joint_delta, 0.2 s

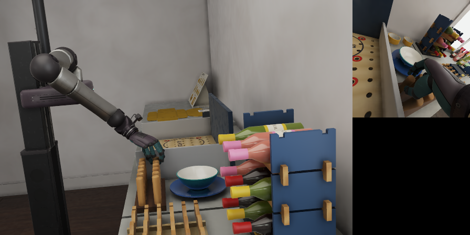R joints 86 92 42 116 -4 -51 -55, 430 -223 107, 24 0 -97, 80 -58 19, 32, tips 15 23 124, 24 71 125, 6 70 125, -10 41 66, -21 39 60. Torso joints 872. Base. Camera 497 -1664 556, 2 98 -19, 100 -4 -8

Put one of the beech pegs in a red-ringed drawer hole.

R500502499498498500500491t500504500i500495500m500496500r500500500l500500500 B500500500
